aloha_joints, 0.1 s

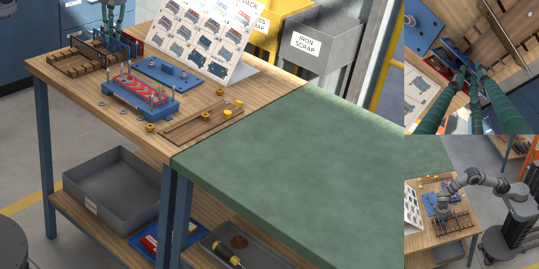R joints 14 -15 49 86 -14 53 -104, 642 -30 924, 0 0 -100, -100 -1 0, 28. Torso joints 819. Base. Camera -554 -1477 1812, 64 52 -57, 68 -73 10
[0.247, -0.266, 0.854, 1.495, -0.242, 0.927, -1.808, 0.22, 0.819, 0.000, 0.000, 0.000]

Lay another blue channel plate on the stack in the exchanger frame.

[0.248, -0.267, 0.861, 1.501, -0.237, 0.908, -1.803, 0.22, 0.819, 0.000, 0.000, 0.000]
